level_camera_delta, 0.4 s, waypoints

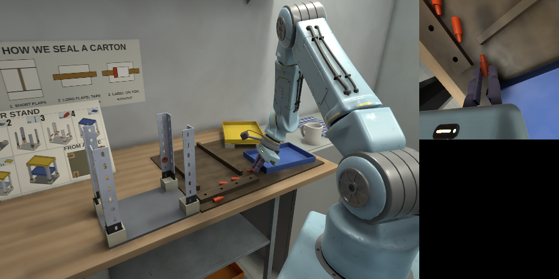R 159 445 824, -47 88 -7, -15 -1 99, 12. Base. Camera 480, 0 38 93, 100 1 0

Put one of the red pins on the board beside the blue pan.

R495475499505477500488 B500500500
